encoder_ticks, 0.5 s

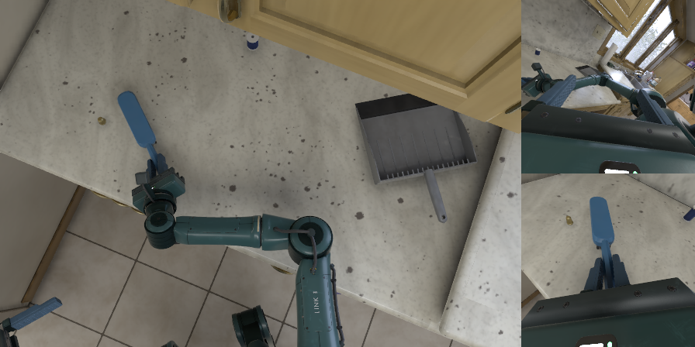R joints 70 25 -85 92 -164 75 63, 631 -104 69, 82 -12 -56, 6 -95 30, 18. L joints 46 37 -4 132 -72 67 17, 335 84 401, 13 -99 -7, -91 -15 38, 110. Torso joints 333. Camera 323 -230 1149, 17 -8 -98, -39 -92 1
2843,2337,1079,3090,186,2906,2764,18,2573,2469,2001,3548,1233,2805,2238,110,333

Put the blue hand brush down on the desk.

2871,2319,980,3061,187,2883,2858,0,2573,2469,2001,3548,1233,2805,2238,110,332
